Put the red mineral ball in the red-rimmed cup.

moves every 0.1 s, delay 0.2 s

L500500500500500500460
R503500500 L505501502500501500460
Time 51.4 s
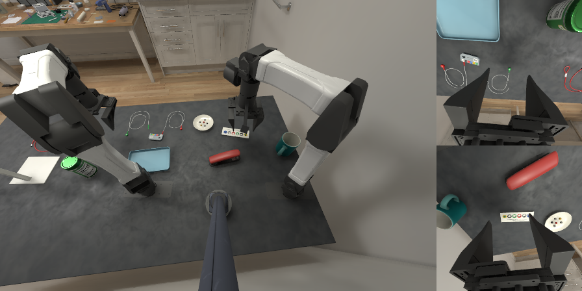C559 R525618335502600503400502503075 L385618338500600502400500504075

R508500500 L512501505500501500460
R516499500 L522502509500502500465
R524498500 L532504514500503500500
R532498499 L541505518500503500500
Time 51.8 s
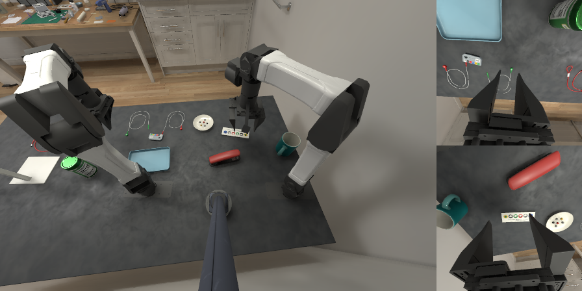C559 R528618335502600503400502503075 L389618340501600502400501506016

R538498499 L548506521500503500500
R542498499 L553507522500503500500
R543498500 L555508522500503501500
R541499500 L555508522500503501500
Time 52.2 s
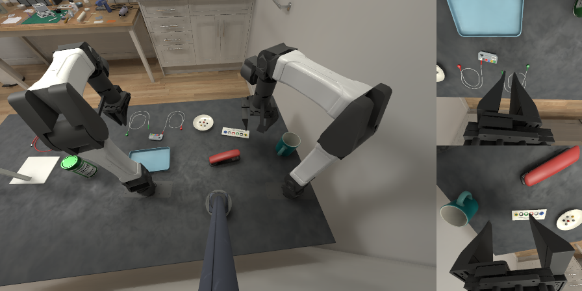C559 R542617335502600503400502504075 L407620347501600502401501511016

R537499499 L555507523500503500500
R530500499 L555507524500503500500
R521500499 L555507523500503500500
R513500499 L555507523500503500500
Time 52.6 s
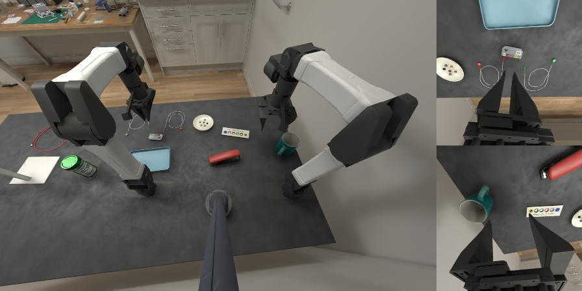C559 R556617335502600503400502504075 L428623356501600501401501516016

L555507523500503500500
L555508523500504500500
L554509523500504501500
L552513522500503501500
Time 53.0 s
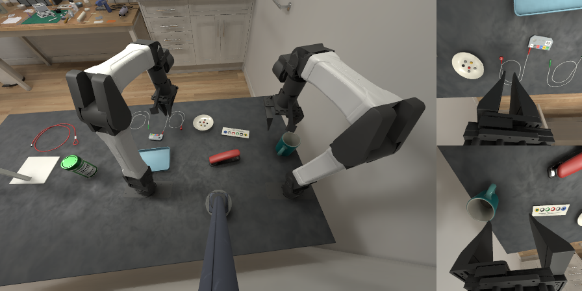C559 R559617335502600503400502504075 L449626364501600502402501521016

L551519521500503500500
L545525518500503500500
L537529515500503500500
L526528511500503500500
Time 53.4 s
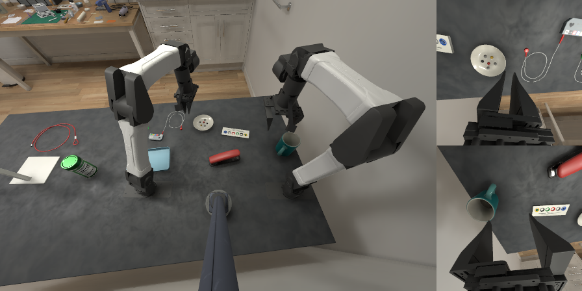C559 R559617335502600503400502504075 L468632372501600502403501525016

L516524508500503500500
L509517505
L505511503
L502507502
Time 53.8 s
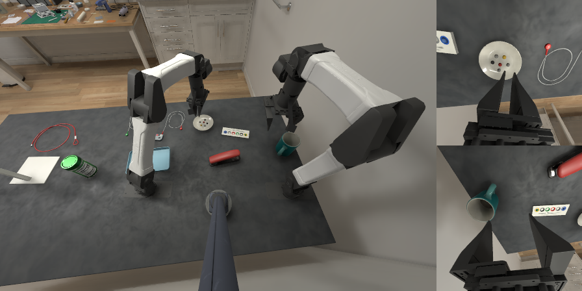C559 R559617335502600503400502504075 L475641375501600501404501528016

hold
hold
L501502500
L504507501
L508512503
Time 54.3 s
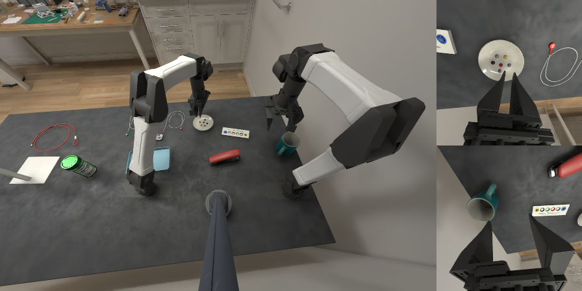C559 R559617335502600503400502504075 L475642376501600501404501528016

L511517505
L513520505
L510519504
L507515503
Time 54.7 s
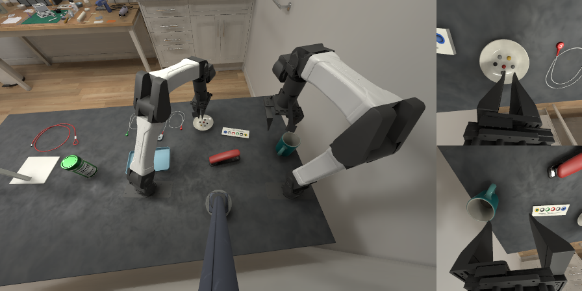C559 R559617335502600503400502504075 L478648377501600501404501528016

L504511501
L502508500
hold
hold
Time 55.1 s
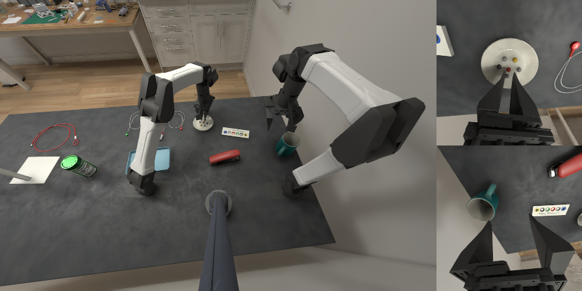C559 R559617335502600503400502504075 L480652378501600501404501528016

L500502501
hold
hold
hold
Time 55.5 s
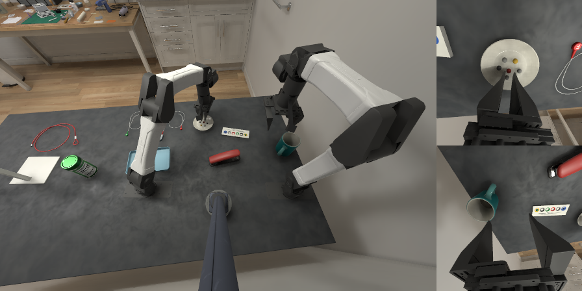C559 R559617335502600503400502504075 L480652377501600501404501528016

L501503500
L501505500
L501506500
L501505500
L500505500
